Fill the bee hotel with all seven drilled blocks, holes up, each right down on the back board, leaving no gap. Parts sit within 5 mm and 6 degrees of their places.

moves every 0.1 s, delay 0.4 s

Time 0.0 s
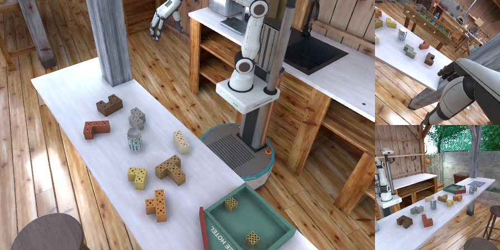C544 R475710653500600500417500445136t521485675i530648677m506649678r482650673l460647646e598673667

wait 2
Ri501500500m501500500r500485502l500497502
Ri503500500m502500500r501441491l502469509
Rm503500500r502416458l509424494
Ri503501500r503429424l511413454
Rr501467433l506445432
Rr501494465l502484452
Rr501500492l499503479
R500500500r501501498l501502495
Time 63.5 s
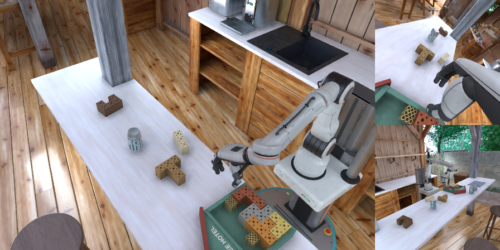C544 R540753440503600502439500579065t521523676i534610678m509610678r486558590l470556581e641675483

R455500533499499502500l501499501
R455500533499499502500
R456500534500499502500
R456502533500498502500
R457506531
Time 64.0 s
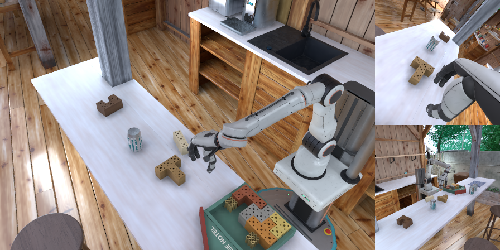C544 R515753457502600501437501577065t521523676i534610678m509610678r486557594l469556584e632677482

R467512525500499502500
R478517516
R490513508
R497505503500500502500
hold
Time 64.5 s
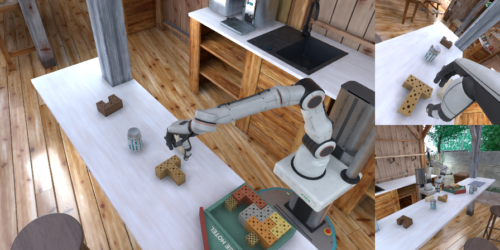C544 R492755474502600500435502576065t521523676i534610678m509610678r486557594l470555585e616683483

hold
R501500499
hold
hold
R502499499
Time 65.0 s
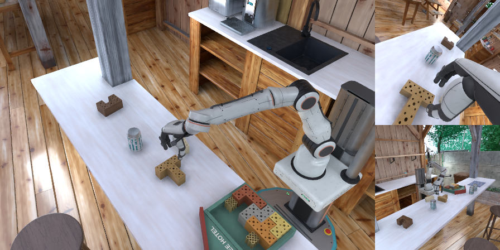C544 R487760477501600499435501576065t521523676i534610678m509610678r486557594l470555585e612685483

hold
hold
hold
R501510500t500505500i500497500m500495500
R501521499i500496500
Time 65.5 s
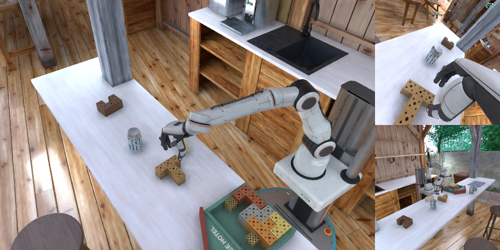C544 R487760477500600500435501576065t521523676i534610678m509610678r486557594l470555585e612685483

R501526499
R500523500500500501500i500500501l500500499
R501517501t501508499i500497500m500496499r500501497l500501497
R501511500t500501500i500500501m500499500r500500499l500501500
R501504500t500505499i500496499m500498499r500500498l500500499
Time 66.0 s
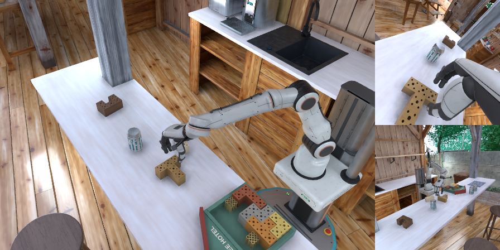C544 R487766476500600500434501575058t521527677i534607678m509605678r486557594l470555585e612685483

Rt500496501i500499500m500502501r500500502l500500502
Ri500499500
hold
Rt500499500m500501500
hold
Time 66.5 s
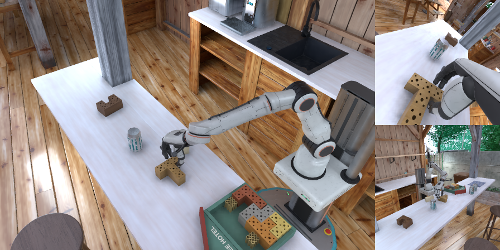C544 R487773476500600500435500576050t521532676i534604678m509602677r486557592l470556584e610686483

R501499501
hold
hold
R501498501
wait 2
R501500500t500506500i500494500m500494500
R502501500t500512500i500488500m500488500
Rt500512500i500487500m500487500
Rt500511500i500488500m500488500
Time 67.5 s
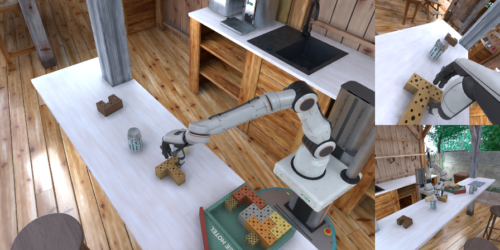C544 R487773477500600500435500576055t521528677i534604678m509605678r486557594l469556585e611686483

Rt500504499i500497499m500498499r500500499l501500499
Rt501517495i499493497m500494496r500500496l501500497
R501498500t502529490i498489495m499490494l501500496
R501488500501498500500t503531489i498486495m499487494r500500496
R501476500501494500500t503532490i497483495m499484494r500500496l501501496
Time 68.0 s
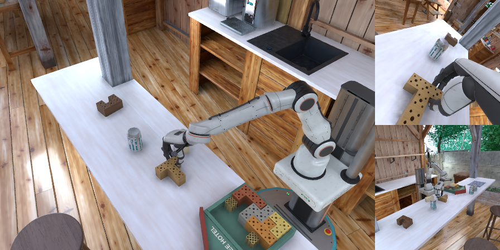C544 R487773477500600500435500576035t522537678i534593679m509593679r486557594l469556585e611686483

R504466497500489500500t503531490r500500496
R508461493499485500500r500500496l501501497
R512461487499482501500r499501496l500501497
R516466481499481501500
R521473476500481500500r499501496l500501497
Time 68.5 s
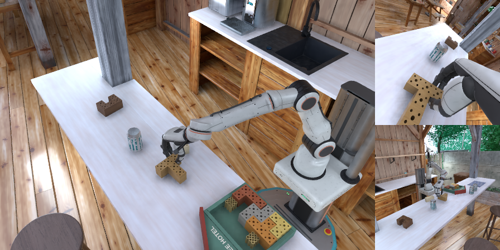C544 R487767476500600501430499571033t521540676i533594678m509593677r486557588l470557580e612685483

R523478473500482500500
R525483471499482500500r500501497l500501497
R526488469499481500500
R527492469499481500500r500502498l500501498
R527494468499482500500
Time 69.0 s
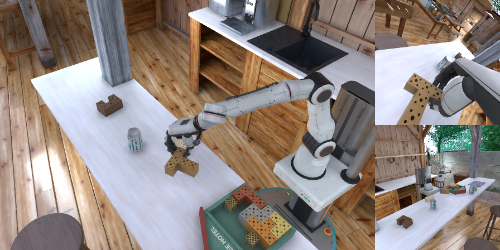C544 R495750467500600501410499544033t521539676i533593678m509593677r486558583l469558575e625679486

R527496469499482500500
R527498468499481499500r499502499
R527499468498481499500
R527499468498482499500
R527499469499482500500
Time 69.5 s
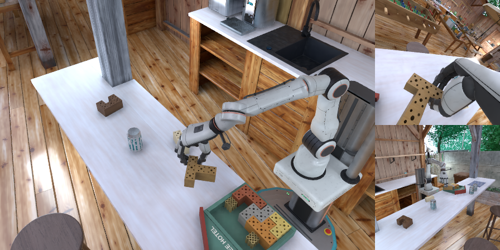C544 R509745450499600501401499511033t521539676i533593678m509593677r486560580l469560572e639675489

R527500468499481500500
R528500468499481499500
R527501468499482499500
R526504468498482499500
R524508471498482499500
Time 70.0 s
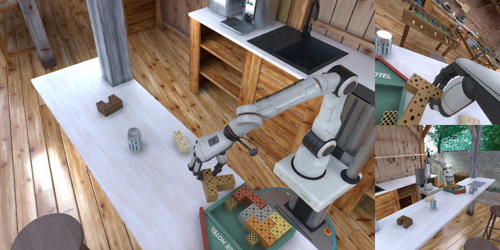C544 R523745433498600501403498476033t521539676i533593678m509593677r485561579l469560572e647674492

R518512479499485499500
R512514487499489499500
R505511495498494498500
R502504499
R500499501499500499500
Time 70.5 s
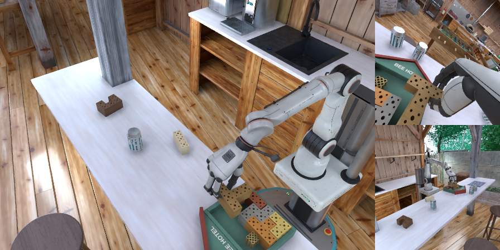C544 R537748416498600500417498445033t521539676i533593678m509593677r485561579l469560572e651673493

hold
R500500501499500499500
R501504502498500497500
R501507504497500495500
R501508503
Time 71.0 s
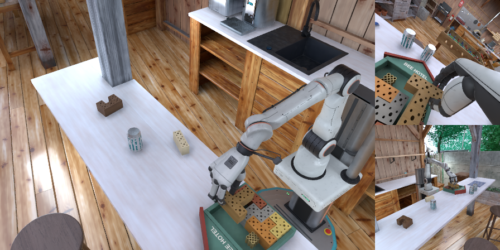C544 R539751414499600499421499439033t521539676i533593678m509593677r485561579l469560572e650673492

R501506502499500498500
R502507501
R502508501
R502509500t502531490m499486495
R501509500
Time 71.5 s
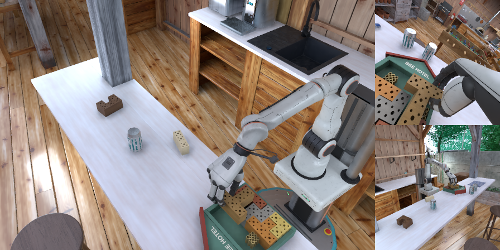C544 R539755415504600497421501438033t521539676i533593678m509593677r485561579l469560572e649673492

R501510501
R501511501
R500513502
R500516503
R500515503
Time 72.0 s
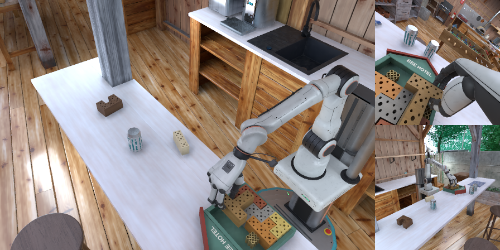C544 R540760414504600497421501438033t521539676i533593678m508593677r485561579l469560572e648673491

R500511501
R501505501
hold
hold
hold
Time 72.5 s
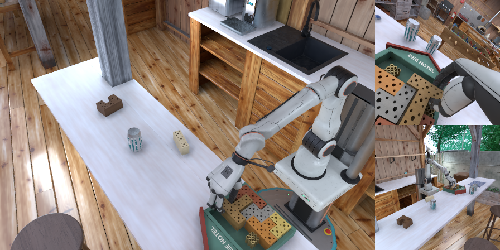C544 R540768415505600496421502438033t521539676i533593678m508593677r485561579l469560572e647674491

R500500501t502524493i499487497m500489497
R500501501t501508498i500496499m500496499
Rt500499500i500501500m500501500
Rt500499500
Rt500499500i500502500m500502500
Rt500499500i500502500m500502500
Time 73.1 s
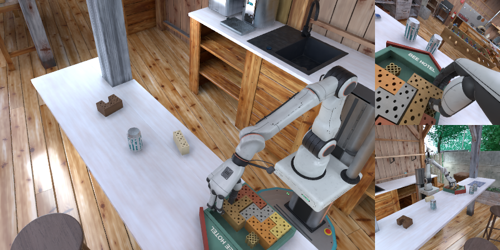C544 R540769415504600496421501438033t521539676i533593678m508593677r485561579l469560572e646674490

R501498500
R501490500t500493500i500506500m500507500r500498503l501498503
R501479501500501500500t500488500i500512500m500512500r500499505l500498505
R499471505500505501500t500484500i500516500m500516500r501495507l501497508
R497469510500510501500t500483500i500518500m500517500r500498508l500499505
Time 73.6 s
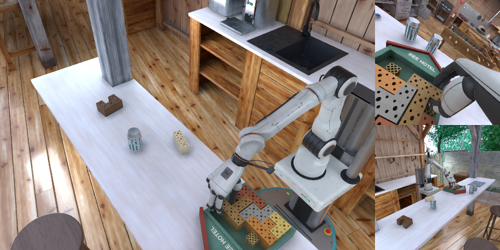C544 R540769415505600496421501438039t521536676i533596678m508596678r485561579l469560572e646674490

R493475519500515500500t500483500i500517500m501518500r500500506l500500504
R488482528501517500500t500482500i500517500m501518500r500501505l501500502
R485490533501518500500t500482500i500517500m500518500r500500503l501500502
R484494535501518500500t501483500i500513500m500517500r500500503l501500502
R485498537501518500500t500483499i500516499m500517500r500500502l500500502
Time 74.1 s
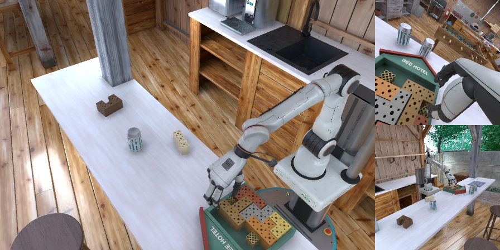C544 R539757418503600496415500447078t521517677i533616678m508616678r486557588l469557580e650673492

R484500537502518501500t500488499i500512499m500512500
R484501536502518501500t500493499l501499501
R484501536502519500500i500503500l501499501
R484500537502519500500
R484500537502518500500
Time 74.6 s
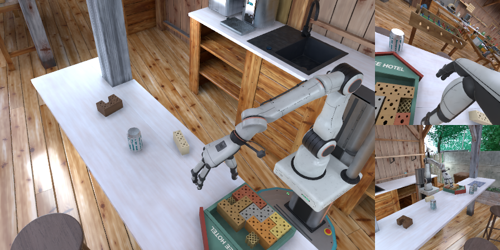C544 R530753435502600495402501478134t521489676i534643678m509645678r486558593l469557583e653673494

R485501536502518500500
R485501536502518500500
R484500536502518500500
R484500537502518500500
R484500536502518500500
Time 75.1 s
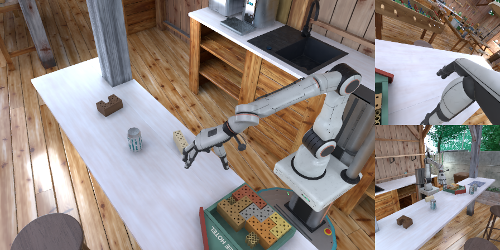C544 R521753455501600496401501513136t522485675i534647678m509648678r486557594l470556584e651673494

R484501536502519500500
R484501536502519500500
R484501536501518500500
R484501536501518500500
R485501536502518500500
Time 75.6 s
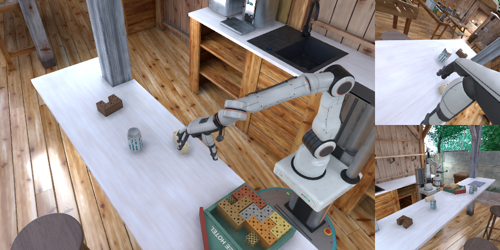C544 R512753474500600497411501545136t521485675i534647678m509648678r486557594l470556584e644674492

R485501536502518500500
R484501536502518500500
R484504535501518499500
R485509533501518499500
R489513526501515500500
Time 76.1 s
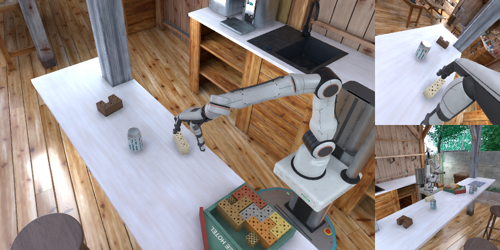C544 R503753493499600499431500573136t521485675i534647678m509648678r486557594l470556584e633676491

R494515517501512500500
R498511507501507500500
hold
hold
R502499500
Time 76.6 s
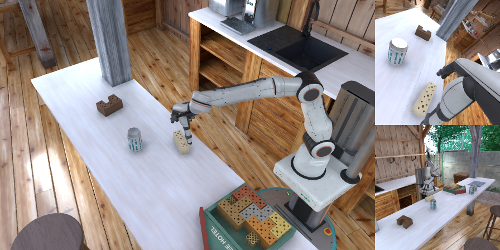C544 R495758509500600499457501590136t521485675i534647678m509648678r486557594l470556584e618681492

hold
hold
R501510499t500503501i500498500m500496500
R500521499500501500500t500507502m500499500
R499526499t500503501m500499500
R500523499m500499500
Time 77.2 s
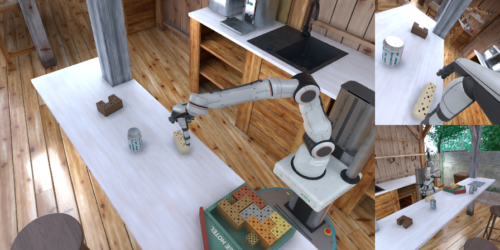C544 R495760510500600500461500592136t521485675i534647678m509648678r486557594l470556584e615683491

R501517499
R502511500
R501505500m500499500
Ri501510497
Ri501508497
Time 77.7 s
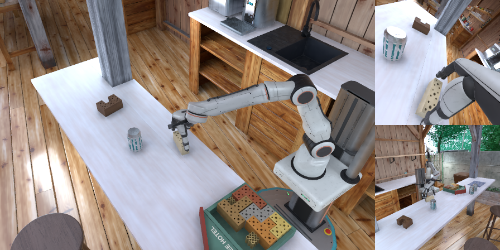C544 R494771510500600500462500592133t522488676i533639680m509646678r486557594l470556584e613684491

Ri501505498
Rt500503500i500501499m500497500
R502499500t500508500i500497499m500492500
R503500500t500512500i500495498m500488500
Rt500511500m500488500
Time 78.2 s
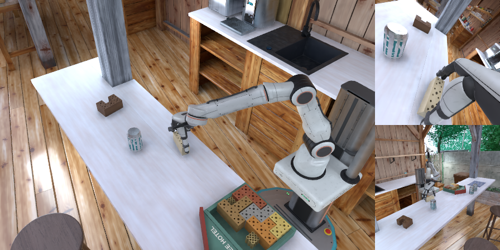C544 R494773509500600500462500592134t522488676i533643679m509645678r486557594l470556584e612684491

Rt500510500i500493499m500496500
Rt500506501i500499501
Rt500519502i500494502m500492500r500500497l500500497
R501497500t501532501i499487502m500485499r500500496l501500496
R501487500500499500500t501535500i499484501m500482499r500500496l501501496
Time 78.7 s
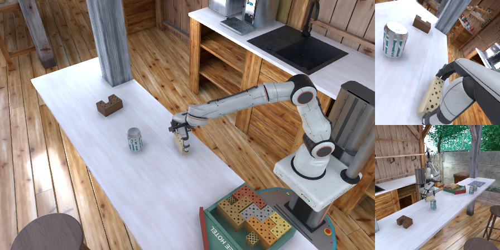C544 R495773509500600500462500592116t522498676i533635678m509635678r486557594l470556584e612684491

R502474498i499484501m500481499r500500496l501501496
R505461491500498500500r500500496
R509455481500497500500r500501496l501501497
R513460469500497500500m500482499r500501496l500501497
R517469460500497500500
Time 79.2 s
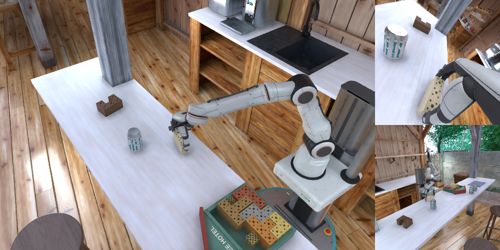C544 R495770509500600500461500592113t522501677i533635678m509635678r486557589l470556580e613684491

R519480453500497500500r499501496l500501497
R520487450500497499500
R521494449500497499500
R521498449500497499500r500502498l500501498
R521500449499497499500
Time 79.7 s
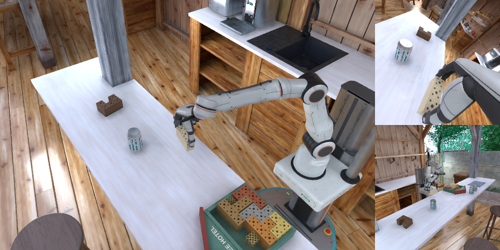C544 R501751494499600501457499590113t522501677i533634678m509635678r486558584l470558575e621680489

R520500449499496499500
R520500450499496500500
R521500449499497500500
R521500449499497499500
R520500449499497499500
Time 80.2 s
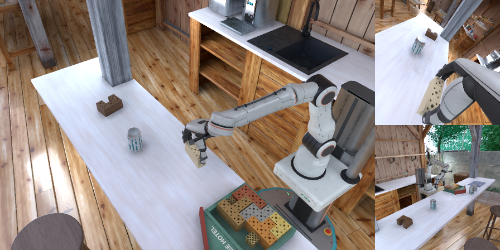C544 R512749467500600501452499588113t522501677i533634678m509635678r486560580l469559572e626679483

R520499450499497499500
R520500450500496499500
R520500449500496500500
R520500449499497500500
R519500451499497499500
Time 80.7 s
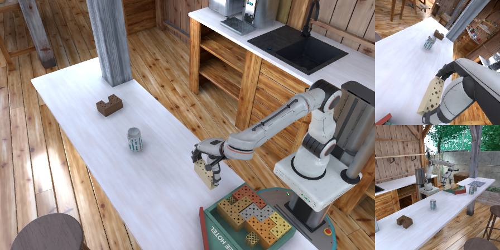C544 R523749439499600501447498585113t522501677i533634678m509635678r486560580l469559572e628679476

R519502453499497499500
R516506461499497499500
R511508474
R505506487
R502502497499499500500
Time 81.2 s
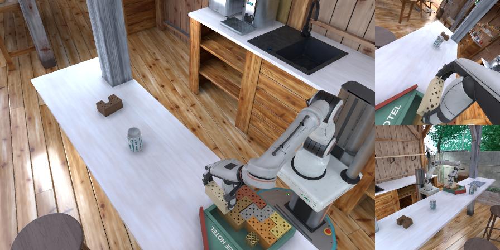C544 R534749412499600502442498581113t522501677i533634678m509635678r486560580l469559572e627683465

hold
hold
R499499502499500500500
hold
R500502501499500500500
